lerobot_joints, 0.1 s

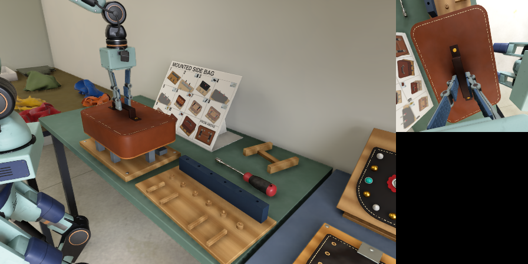R joints -6 0 -5 119 0 62 69, 383 7 188, 0 0 -100, -93 -38 0, 22. Torso joints 320. Base. Camera 279 -890 477, 36 84 -41, 92 -39 2
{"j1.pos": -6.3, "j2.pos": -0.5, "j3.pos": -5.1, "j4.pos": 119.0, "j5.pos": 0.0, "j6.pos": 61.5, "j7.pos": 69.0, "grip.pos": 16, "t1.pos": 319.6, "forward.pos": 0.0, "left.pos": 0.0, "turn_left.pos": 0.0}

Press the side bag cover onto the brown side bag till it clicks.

{"j1.pos": -6.3, "j2.pos": 0.8, "j3.pos": -5.1, "j4.pos": 120.0, "j5.pos": 0.1, "j6.pos": 59.4, "j7.pos": 68.9, "grip.pos": 0, "t1.pos": 318.7, "forward.pos": 0.0, "left.pos": 0.0, "turn_left.pos": 0.0}
